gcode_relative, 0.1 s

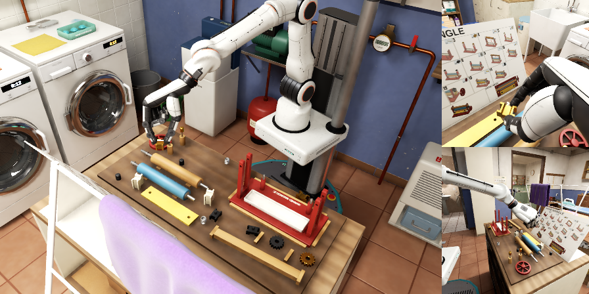R 732 -6 199, 33 35 -88, 74 -67 1, 7, tips 21 46 176, 22 85 177, 9 64 89, -14 60 80, -31 59 72. Base. Camera 1182 786 909, -51 -57 -64, -76 65 2

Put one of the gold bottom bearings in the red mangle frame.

G91 G1 X-16.4 Y21.3 Z9.0 A-0.1 B0.1 C-3.5 S0.0
